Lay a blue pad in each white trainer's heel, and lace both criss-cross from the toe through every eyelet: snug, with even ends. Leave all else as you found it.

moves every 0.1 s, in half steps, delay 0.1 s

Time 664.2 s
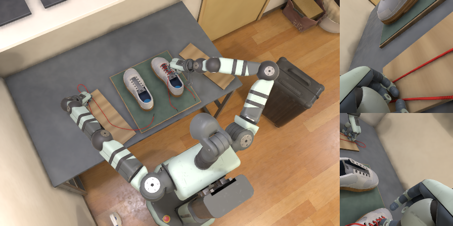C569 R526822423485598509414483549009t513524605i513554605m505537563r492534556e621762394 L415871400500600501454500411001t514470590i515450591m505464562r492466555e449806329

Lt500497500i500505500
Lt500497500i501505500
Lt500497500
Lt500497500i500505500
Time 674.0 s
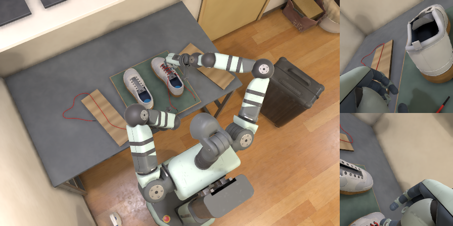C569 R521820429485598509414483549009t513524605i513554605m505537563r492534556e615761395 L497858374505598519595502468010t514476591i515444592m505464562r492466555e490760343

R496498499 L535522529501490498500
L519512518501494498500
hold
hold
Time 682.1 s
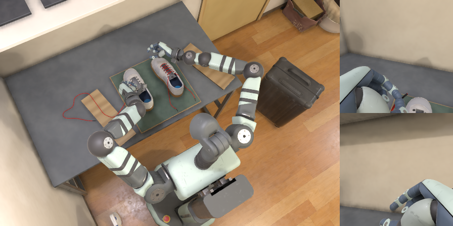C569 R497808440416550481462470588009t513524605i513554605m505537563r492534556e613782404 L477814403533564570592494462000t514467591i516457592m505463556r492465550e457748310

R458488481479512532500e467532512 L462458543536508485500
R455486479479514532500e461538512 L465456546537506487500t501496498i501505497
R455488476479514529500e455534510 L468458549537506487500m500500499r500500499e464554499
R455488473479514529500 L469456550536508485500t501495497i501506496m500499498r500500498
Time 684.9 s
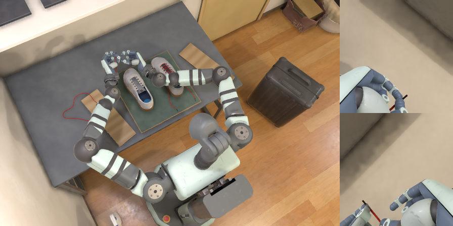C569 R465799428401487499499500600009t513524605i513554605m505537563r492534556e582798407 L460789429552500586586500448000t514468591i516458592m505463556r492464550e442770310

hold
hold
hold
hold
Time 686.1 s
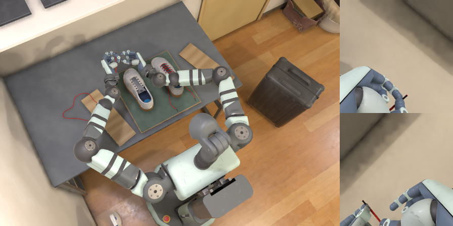C569 R465799428401487499499500600009t513524605i513554605m505537563r492534556e582798407 L460789429552500586586500448000t514468591i516458592m505463556r492464550e442770310

R473504488
R465502489
R468500492
R478496495
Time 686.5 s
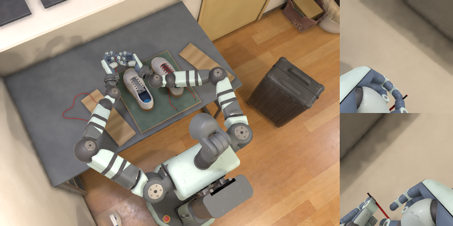C569 R460799427401487499499500600009t513524605i513554605m505537563r492534556e577799406 L460789429552500586586500448000t514468591i516458592m505463556r492464550e442770310

R491496498
hold
hold
hold
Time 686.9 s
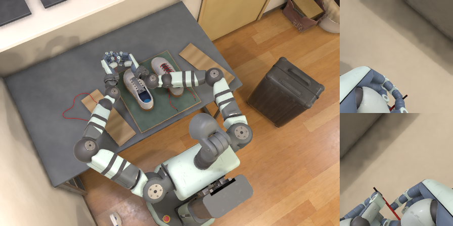C569 R457799426401487499499500600009t512524604i513554605m505537563r492534556e574799405 L460789429552500586586500448000t514468591i516458592m505463556r492464550e442770310

hold
Rt500503500i500497500
Rt500505500i500496500
Rt500505500i500495500 Lt501496498i501504497
Rt500505500i500495500
Rt500505500i500495500
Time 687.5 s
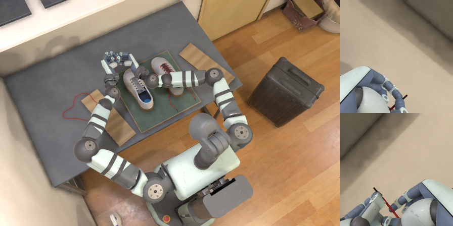C569 R457799426401487499499500600002t512529605i513550605m505537563r492534556e574799405 L460789429552500586586500448000t514468591i516458592m505463556r492464550e442770310

Rt500505500i501495500
Rt500505500i501495500
Rt500505500i501495500
Rt501505498i501495498m500500499r500500499
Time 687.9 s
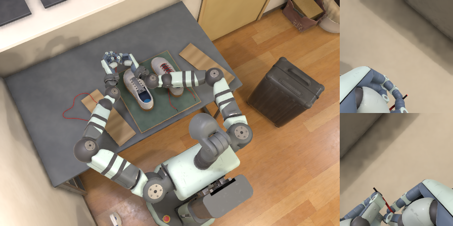C569 R457799426401487499499500600000t513534605i514545606m505537563r492534556e574799405 L460789429552500586586500448000t514468591i516458592m505463556r492464550e442770310

Rt501507497i501492497m500500497r500500497
Rt501508498i501493498
Ri501494498m500500497
Rt500509498m500500497r500500498
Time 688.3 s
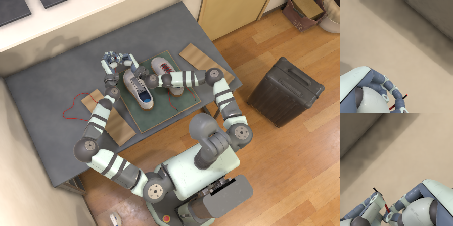C569 R457799426401487499499500600000t513534605i514542605m505537560r492534553e574799405 L460790429552500586586500448000t514468591i516458592m505463556r492464550e442770310

Rr500500498
Rm500500497r500500498
Rr500501498
hold
hold
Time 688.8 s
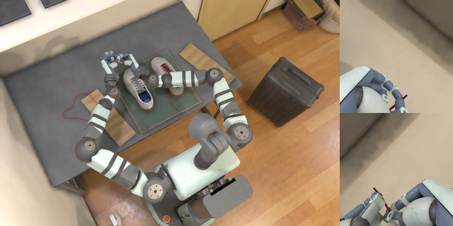C569 R457799426401487499499500600000t512535605i515542605m505537556r492534550e574799405 L460789429552500586586500448000t514468591i516458592m505463556r492464550e442770310

hold
hold
hold
hold
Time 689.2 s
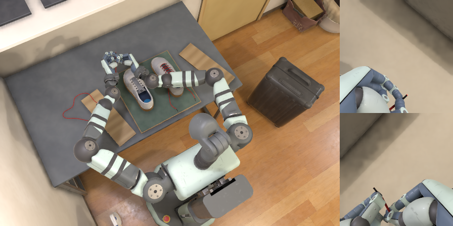C569 R457799426401487499499500600000t512535605i515542605m505537556r492535550e574799405 L460789429552500586586500448000t514468591i516458592m505463556r492464550e442770310

hold
hold
hold
hold
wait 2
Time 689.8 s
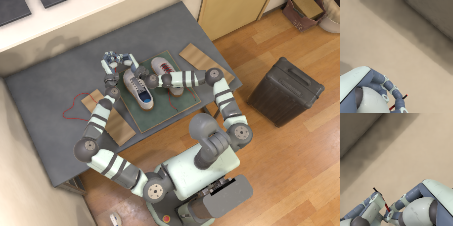C569 R457799426401487499499500600000t512535605i515542605m505537556r492535550e574799405 L460789429552500586586500448000t514468591i516458592m505463556r492464550e442770310

hold
L503498497
L499498492t501498499i500502498m500500501r500501501
L493498484t500503499i499495499m500500502r500501503
L488498474t500508500i498489499m500502504r500501504
R503500500 L484500469500502503500t500509500i498488500m500502504r500501504
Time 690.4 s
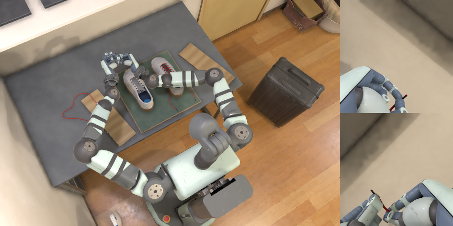C569 R457799426401487499499500600000t512535605i515542605m505537556r492535550e574799405 L459789428552500586586500448000t514468590i516457591m505463557r492465551e441770309

R507506501504498498500 L481508469500510513500m500501503r500501503
R516514503506496492500 L480518473499518523500m500500502
R529526509511492486500e532500508 L483522480500522528500m500499502r500500501
R541538513515490479500e545498511 L486522489500522531500
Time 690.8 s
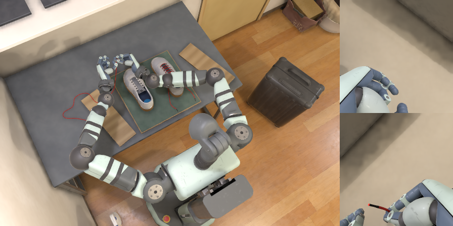C569 R458801427401489497498498600000t512535605i515542605m505537556r492535550e575799405 L455791422557504582582507443009t514476590i514445591m505464561r492467555e438772303

R550548515519488474500e551496514 L489522494502522533500
R553550515520488473500 L491524495500524531500
R550546518520488473500 L491522495500524531500
R546540520520486473500 L492522494500524534500
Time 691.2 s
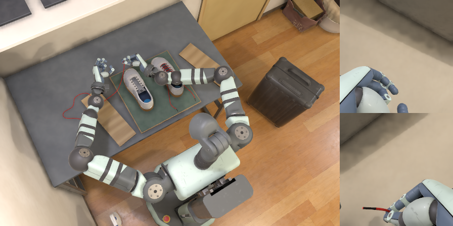C569 R467811429401507489489487598000t512535605i515542605m505537556r492535550e586798407 L452797420567518572568525431010t514477590i514445591m505464562r492466555e437774303

R543538520520486473500 L492522494502522533500
R542534522522488474500 L491522495500522531500
R539532525520488473500 L493524496500522531500
R538528526520488473500 L495524496500524531500
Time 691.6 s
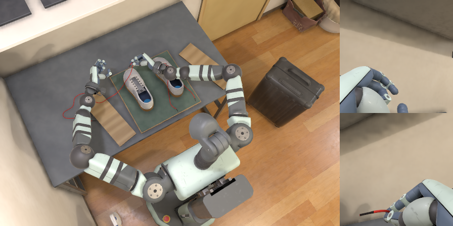C569 R476820434406528483476476594000t512535605i515542605m505537556r492535550e594794408 L450803419572534561548539422010t514477590i514445591m505464562r492466555e437776306

R537526528521488471500 L498524496500524531500
R535524526521486471500 L501522498500522534500
R535520526520486473500 L503524500500522534500
R535522526520488473500 L504526501502522533500
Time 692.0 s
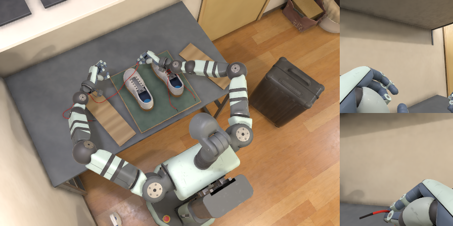C569 R484827439415549481462469587000t512535605i515542605m505537556r492535550e598789407 L449809418571550549524548416010t514477590i514445591m505464562r492466555e439779311

R535524526520488473500 L504526501500524531500
R534524525520488473500 L509526502500524531500
R531522525520488473500 L510528503500522531500
R529522524521486471500 L513530503502522533500
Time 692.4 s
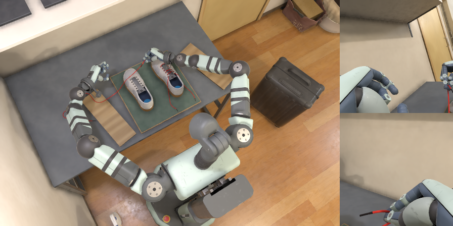C569 R491832445428567482448466578000t512535605i515542605m505537556r492535550e599785407 L449815418565566538498552414010t514477590i514445591m505464562r492466555e441782317

R523522516521486471500e487488497 L515528504502522533500
R515520510520488473500 L519530505502524533500
R504520501520488473500 L521530507500522531500
R492516491520488473500 L522532508500522531500
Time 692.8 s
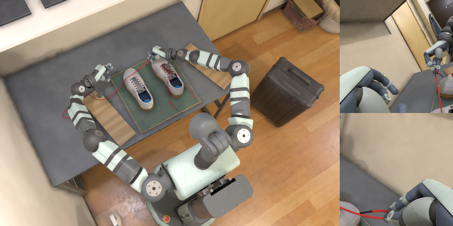C569 R496837449443581487436467569000t512535605i515542605m505537556r492535550e597781406 L451821419555578531476550417010t514477590i514445591m505464562r492466555e445786324

R477514478520488473500 L522530508500522534500
R461512468520488473500 L523532506500524534500
R452508461520488475500 L522530505500522531500
R452506458519490477500 L520530504500520528500
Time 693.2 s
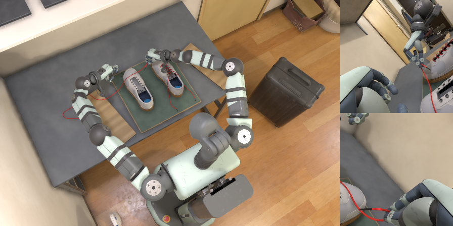C569 R494842447462592495424472558000t512535605i515542605m505537556r492535550e588776404 L455828421539589524452542423010t514477590i514445591m505464562r492466555e450790331

R462504464512492482500 L516520503501516521500
R476502475507496488500 L513514500501510514500
R489500488505498494500 L510506498501504508500
hold
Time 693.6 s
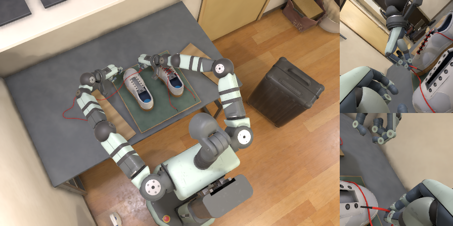C569 R485844440477597503416478550000t512535605i515542605m505537556r492535550e577772401 L457835423525595519435531431010t514477590i514445591m505464562r492466555e454792335

L504498495
hold
hold
hold
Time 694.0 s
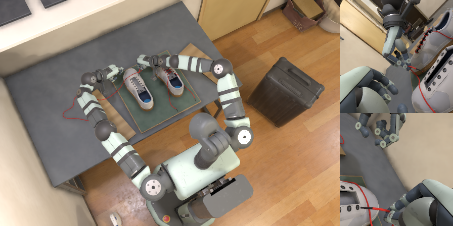C569 R484844440478597504416478549000t512535605i515542605m505537556r492535550e576771401 L458835423523595519434530431010t514477590i514445591m505464562r492466555e455792335

hold
R501500498500504500500
R499502502503508500500
R494506501503510500500
R493508502503512500500
